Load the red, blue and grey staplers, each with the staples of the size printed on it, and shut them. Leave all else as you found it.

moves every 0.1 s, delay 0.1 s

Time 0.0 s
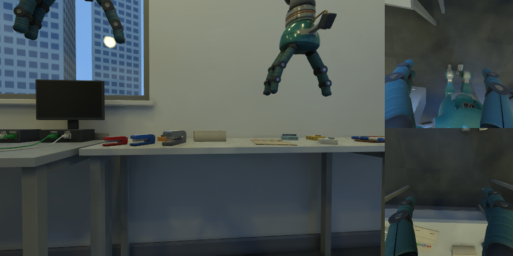C501 R561479352501600501402501482126t500425646i512574647m488574647e609439296 L447460327500600499599500517126t500575645i512426647m488426647e398425276 E490501

hold
R500497500 L500497500
R500491499e501504504 L500491499e499503506
R500483499501500500500e501502507 L501484499e499502510
R501478500e500496506 L500478500501500500500e501495508
R500473500e497493507 L500473499e504491507
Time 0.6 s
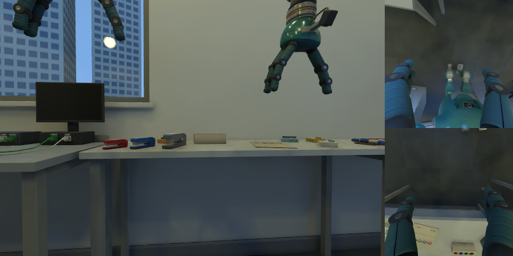C501 R561478351500600502402501482126t500425646i512574647m488574647e609444297 L448459326500600500599500517126t500575645i512426647m488426647e398430278 E490501

R500474500e496491506 L500474499e504489506
R500477501e497488504 L500478500e504485503
R500479500e497487503 L500480501e503482500
R500479500e497488503 L500479500e503480499
R500479500e497488503 L500479500e503479498
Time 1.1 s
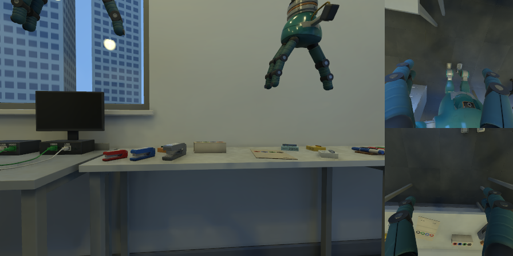C501 R561475351500600501402500482126t500425646i512574647m488574647e608450299 L448456326500600500599500517126t500575645i512426647m488426647e400434279 E490501

R500479500e496487503 L500479501e503479498
R500480500e497485502 L500480501e503479498
R500483501e498482500 L500483500e501480498
R500489501e500483498 L500489501e500484498
Re500491499 L500496501499500500500e500492499
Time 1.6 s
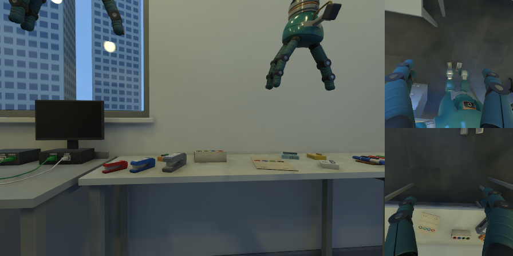C501 R561476350500600501402500482126t500425646i512574647m488574647e606453299 L448457325500600500599500517126t500575645i512426647m488426647e401434277 E490501

hold
R500501500500500499500
L500499500
hold
R500499500 E500501
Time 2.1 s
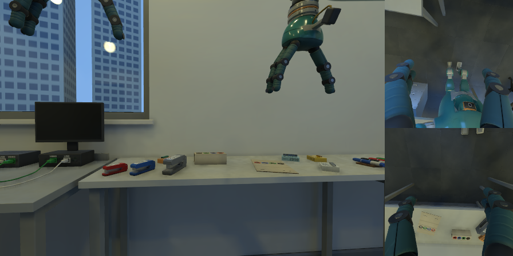C501 R561478350501600501402501482126t500425646i512574647m488574647e606453299 L448459325500600499599500517126t500575645i512426647m488426647e402434277 E490501

L500499500 E495515
E488540
E481561
E480566
E485548
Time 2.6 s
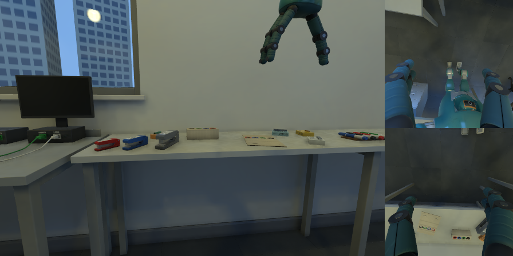C511 R555474352501600501403501477126t500425646i512574647m488574647e603449303 L443455321500600499597500522126t500575645i512426647m488426647e399430271 E487511

hold
hold
hold
hold
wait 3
B504499501
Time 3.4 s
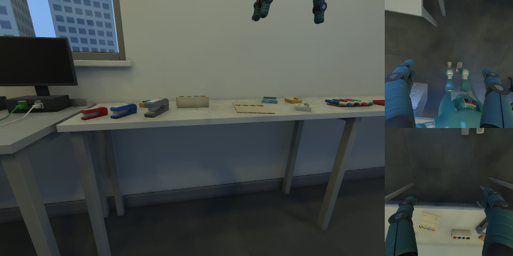C518 R550471354501600501404501473126t500425646i512574647m488574647e599446307 L439452319500600499597500526126t500575645i512426647m488426647e397427267 E485518

B511498503
B520496506
B529495508
B537493510
B545492512
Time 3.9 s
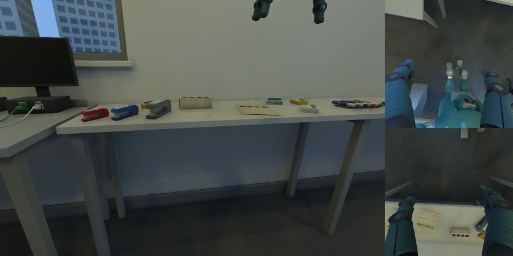C518 R550471354501600501404501473126t500425646i512574647m488574647e599446310 L439452319500600499597500526126t500575645i512426647m488426647e397427269 E485518

B551491514
B556490516
B561489517
B565489518
B567489518
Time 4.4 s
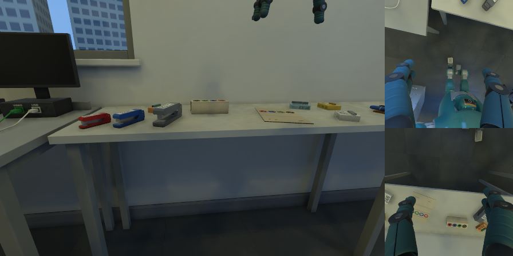C518 R550471354501600501404501473126t500425646i512574647m488574647e599446308 L439452319500600499597500526126t500575645i512426647m488426647e397427267 E485518

R499500501 B568488519
B568488519
B567488519
B566489518
B563489517
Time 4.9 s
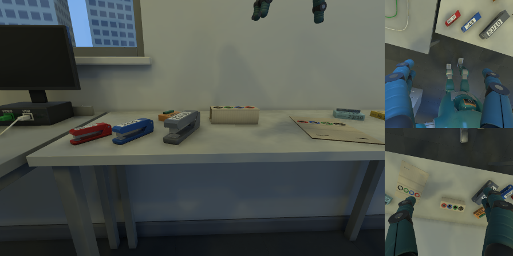C518 R550471354501600501404501473126t500425646i512574647m488574647e599446308 L439452319500600499597500526126t500575645i512426647m488426647e397427267 E485518

B558490516
B553491515
B547492514
B540493511
B532494509
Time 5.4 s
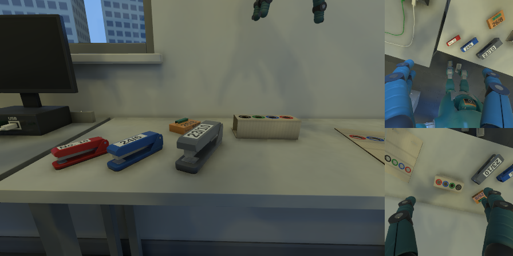C518 R550471354501600501404501473126t500425646i512574647m488574647e599446307 L439452319500600499597500526126t500575645i512426647m488426647e397427266 E485518

B524495507
B516497505
B507498502
hold
hold
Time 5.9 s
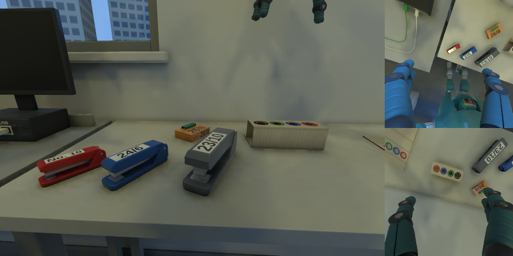C518 R550471354501600501404501473126t500425646i512574647m488574647e599446307 L439452319500600499597500526126t500575645i512426647m488426647e398427266 E485518

hold
hold
hold
hold
hold
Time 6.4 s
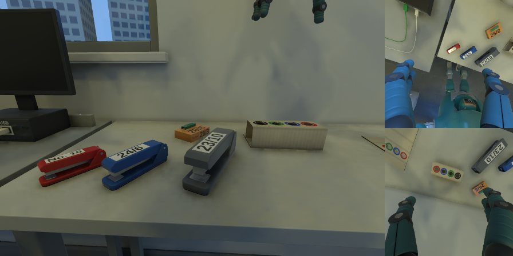C518 R550471354501600501404501473126t500425646i512574647m488574647e599446307 L439452319500600499597500526126t500575645i512426647m488426647e397427267 E485518

R497503488e507494493
R495507476e513489487
R493510463e518491483
R490513454
R489514450
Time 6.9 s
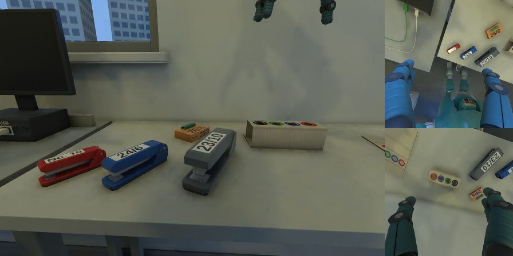C518 R547474342501600502404502473126t500425646i512574647m488574647e604443303 L439452319500600499597500526126t500575645i512426647m488426647e397427267 E485518

R490514452
R492511460
R493508470
R496504484
hold
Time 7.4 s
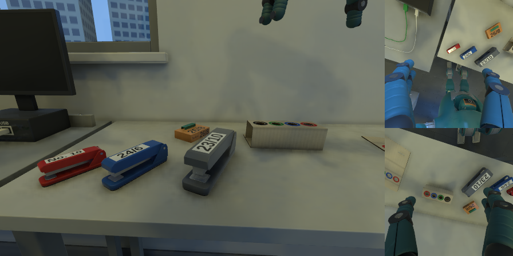C518 R543480321501600502404502473126t500425646i512574647m488574647e611443297 L439452319500600499597500526126t500575645i512426647m488426647e397427267 E485518

R500500500499500500500
R500500500
hold
R499501501
R498501502501500501500
R497502504502499502500
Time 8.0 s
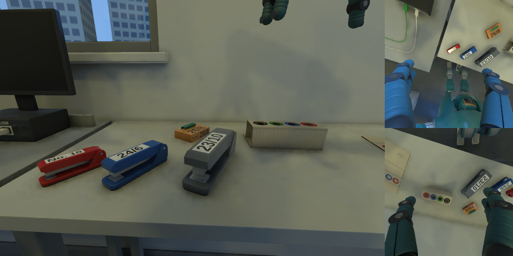C518 R542481321501600502404501473126t500425646i512574647m488574647e611443297 L439452319500600499597500526126t500575645i512426647m488426647e397427267 E485518

R495504507504499504500
R493505509505499505500e503499496
R491506512506498505500e502498497
R489506514508497506500
R488506516510496507500
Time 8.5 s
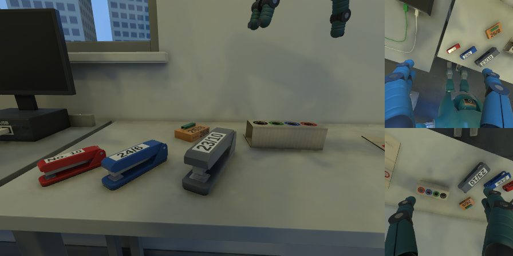C518 R539483326493599510405496470126t500425646i512574647m488574647e612443296 L439452319500600499597500526126t500575645i512426647m488426647e398427267 E485518

R487505518511495508500
R485505519512494509500
R483504520513493510500e506501494
R482502520515492510500e506500493
R482499520517490510500e506502493
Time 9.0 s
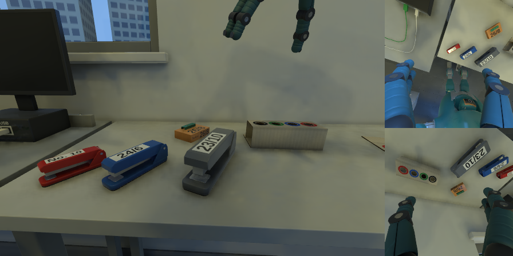C518 R531486335477593527409489460126t500425646i512574647m488574647e614444294 L439452319500600499597500526126t500575645i512426647m488426647e397427267 E485518

R481497519518489509500e507502493
R480494517519487509500
R478492514520485510500
R478489510522484510500
R477485507523483510500
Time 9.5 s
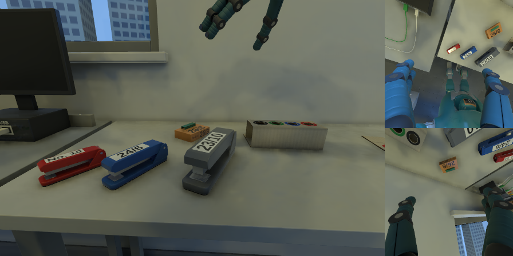C518 R519483346453574548423492437126t500425646i512574647m488574647e617445291 L439452319500600499597500526126t500575645i512426647m488426647e398427267 E485518

R476482503524481509500
R477479498526480509500
R477476493527479509500e505500493
R478475487528478508500e504499494
R479476479528476507500e504500495
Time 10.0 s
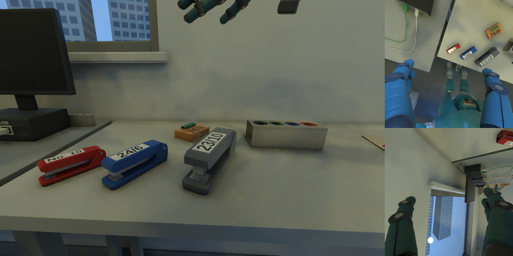C518 R506471346425539553449516415126t500425646i512574647m488574647e620447287 L439452319500600499597500526126t500575645i512426647m488426647e397427267 E485518

R482481471528475506500e504501495
R486485464528474505500
R489491456527472504500
R492495450525470504500
R495497445521469503500
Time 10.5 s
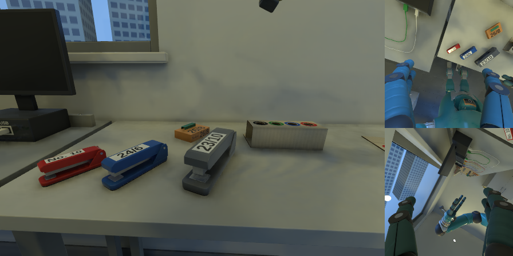C518 R497461328403510523487558420126t500425646i512574647m488574647e622447285 L439452319500600499597500526126t500575645i512426647m488426647e397427267 E485518

R498499443517467501500
R502503445513467497500
R506508450509468492500
R510513458507471486500
R514519467507475482500
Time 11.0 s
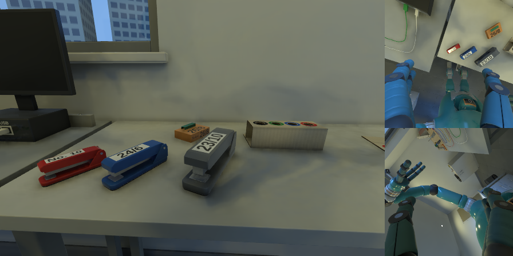C518 R497463298406513467530578446126t500425646i512574647m488574647e620447287 L439452319500600499597500526126t500575645i512426647m488426647e397427267 E485518

R518524477508479478500
R521527487509483475500
R523527495510487474500
R525526504511491474500
R526523511512495474500
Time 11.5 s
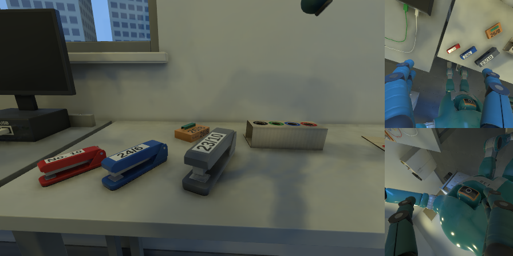C518 R508477286437553443575562475126t500425646i512574647m488574647e615445293 L439452319500600499597500526126t500575645i512426647m488426647e398427267 E485518

R525520516513498474500
R524516520513501475500
R523512522513503478500
R521508523513504480500
R519504522513505482500
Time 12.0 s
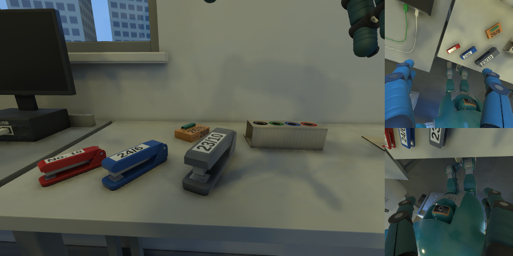C518 R523488297474588461596523486126t500425646i512574647m488574647e610442297 L439452319500600499597500526126t500575645i512426647m488426647e398427267 E485518

R516501521512505485500
R514500519510505487500
R512499516509505490500
R509498513507504492500
R507498509506503494500
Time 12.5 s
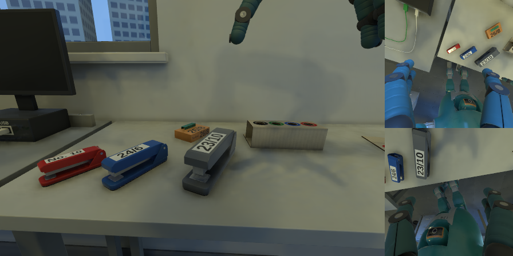C518 R531489307493598479598503480126t500425646i512574647m488574647e607440299 L439452319500600499597500526126t500575645i512426647m488426647e398427267 E485518

R504498506504502496500
R502499503
hold
hold
hold
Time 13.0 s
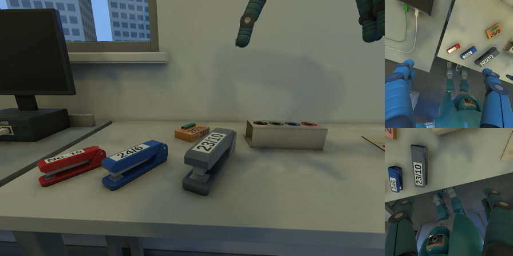C518 R533488310498599485597498476126t500425646i512574647m488574647e607439299 L439452319500600499597500526126t500575645i512426647m488426647e397427267 E485518

R499501505t500508500i500492500m500492500e498497501 L509506498499492500500t500492500i500509500m500509500e502497499
R497502511t500512500i500488500m500488500 L518513495498483499500t500488500i500512500m500512500e503497501
R493504516t500511500i500489500m500489500 L525522494497475499500t500489500i500511500m500511500e503502504
R490507518t500508499i500490499m500490499 L529530493496469498500t500491500i500511500m500511500e503505506
R487511517t500507500i500489500m500489500 L531533493495466497500t500493500i500511500m500511500
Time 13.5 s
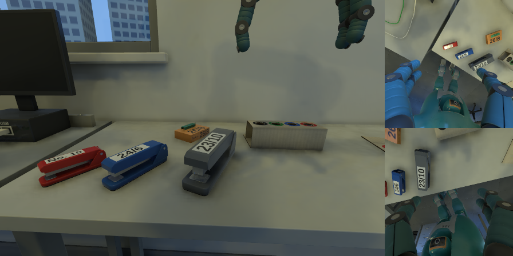C518 R531489315498599485597498476107t500437646i512561647m488561647e604438301 L447459316502600496585501552108t500563646i512439647m488439647e398427267 E485518

R486513514t500506500i500489500m500489500 L530533492496466496500t500494500i500511500m500511500
R485514510t500506500i500488500m500488500 L529534492496466496500t500494500i500511500m500511500
R484514508t500507500i500489500m500489500 L529535492497466496500t500494500i500511500m500511500
R483516506t500508500i500489500m500489500 L529535492498465495500t500493500i500510500m500510500
R482516504t500508500i500495500m500495500 L529535492498465494500t500492500i500504500m500504500e498505501
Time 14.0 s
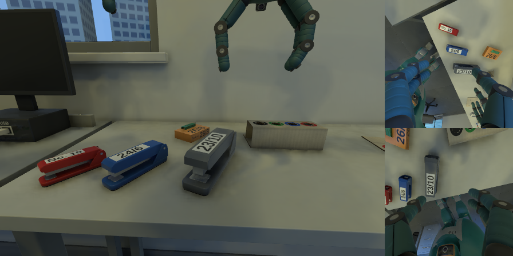C518 R523497322498599485597498477079t500447646i512544647m488544647e597441307 L464478312512599493537502593080t500553646i512456647m488456647e399431270 E485518

R482516501t500509500i500496500m500496500 L529534492498466494500t500491500i500503500m500503500
R483516499t500509500 L529534491499466494500t500499500i500501500m500501500
R483516497t500501500i500496500m500496500 L529534491500466494500t500496499i500508499m500508499
R483516495t500510499i500489499m500489499e486501507 L529534491500465494500t500499500i500501500m500501500
R484515492t500503500i500498500m500498500e485502507 L529534491501465495500t500496500
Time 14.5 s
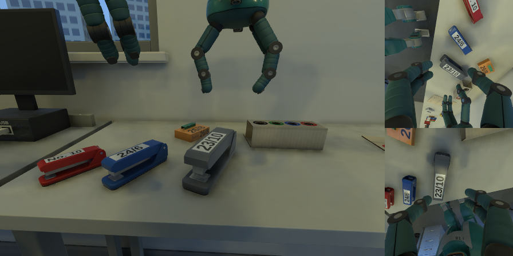C518 R513505321498599485597498477063t500457646i512537647m488537647e589444313 L480496308523597503474503597065t500545646i512463647m488463647e399433272 E485518

R485514490i500503500m500503500e487502506 L529534491502466495500t500497500
R487513487t500498500e488502505 L529533492502466495500
R488511484e490505505 L529532492502467495500
R491507485e491504504 L526525492503472496500t500499500
R494505488 L520518493502478497500
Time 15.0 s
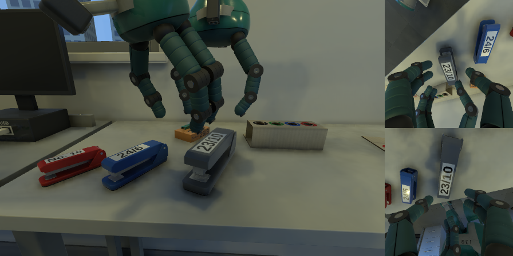C518 R506512314498599485597498477060t500460646i512538647m488538647e582445316 L496515303523595522423504564064t500542646i512461647m488461647e411432279 E485518

R497502493 L511510497501487498500
L504504499
hold
hold
hold
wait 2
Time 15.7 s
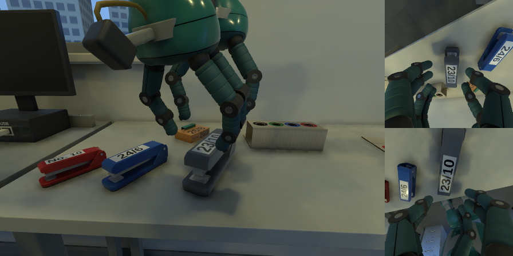C518 R505514312498599485597499477061t500460646i512538647m488538647e581446317 L500518302522594527414505551064t500541646i512461647m488461647e419433282 E485518

R499506500500500499500t500502500i500498500m500498500 L500507502i500501500m500501500
R497512501t500510498i500493499m500493499 L500514503t500492499i500506499m500506499
R495518502t500504500i500497500m500497500 L500521504t500497500i500503500m500503500
R495522502501500500500t500512498i500491499m500491499 L500525505t500492499i500506499m500506499e505514507
R496521502t500497501i500501501m500501501 L501526505t500500501i500501500m500501500e506514507
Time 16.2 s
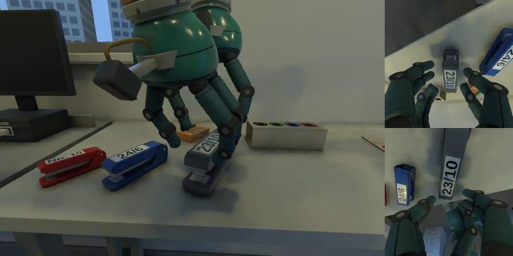C518 R503519312499599485597498477050t500466645i512534646m488534646e579448318 L500525303521594526414505551056t500537645i512464647m488464647e420437284 E485518

R498518501 L502524505t500501500i500499500m500499500e505516507
R500515500 L502520503e504515506
R500513500i500502500m500502500 L501516503i500499500m500499500e502510504
R500510500 L501512502
R500508500 L501509502
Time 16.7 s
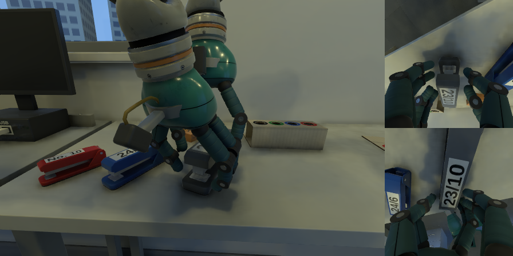C518 R502528313499599486597498477054t500464646i512535647m488535647e577453320 L501536306522594527414505551056t500537645i512464646m488464646e423444288 E485518

R500505500 L501506502
R500503500 L500504501
L500502501
hold
hold
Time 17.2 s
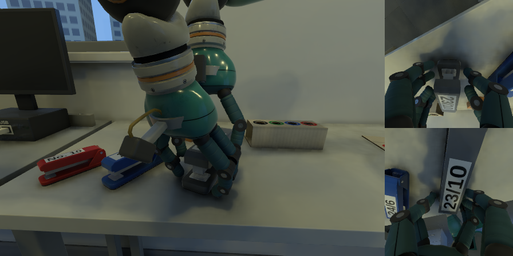C518 R502530313499599486597498477054t500464646i512535647m488535647e576454320 L501538306522594527414505551056t500537645i512464646m488464646e424446288 E485518

hold
Lt500492500i500508500m500508500
L500501500t500488500i500512500m500512500
Lt500498500i500502500m500502500
Lt500493498i500505499m500505499
Lt500487496i500510498m500509498
Lt500483495i500514497m500512497
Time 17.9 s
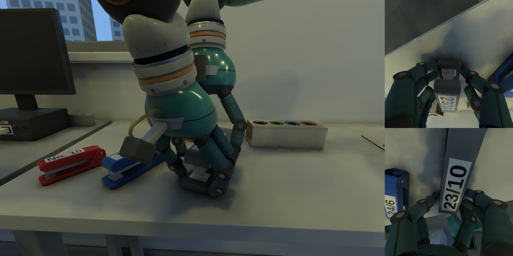C518 R502530313499599486597498477054t500464646i512535647m488535647e576454320 L501538306522594527414505551043t500530645i512470646m488471646e424446288 E485518

Rt500510500i500504500m500491500
Rt500512500m500486500 Lt500483495i500515496m500512497
Rm500486500
Rm500488500 L500500500500500500500
Rt500504500m500486499
